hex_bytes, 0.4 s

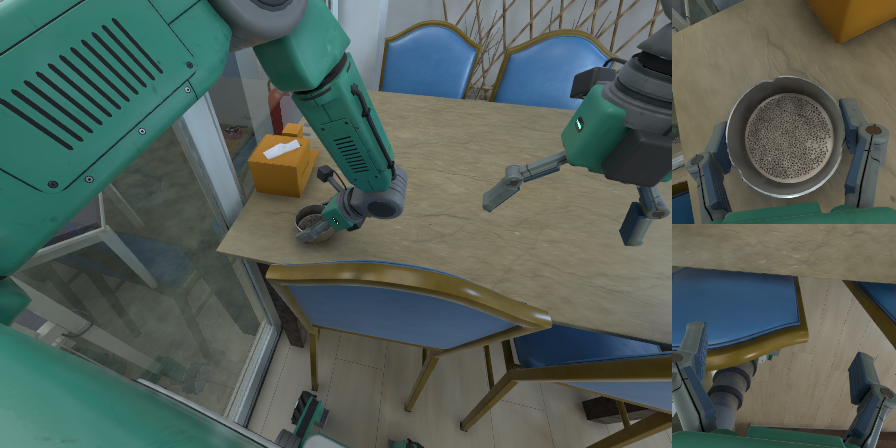R 241 228 206, 0 100 0, 93 0 -37, 116. L -54 471 425, -63 71 32, 45 0 89, 92. Base. Camera 1240, 0 75 66, 100 0 0

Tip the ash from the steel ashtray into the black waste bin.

800800800800800800000A087FC6028287FF7DD498800800800
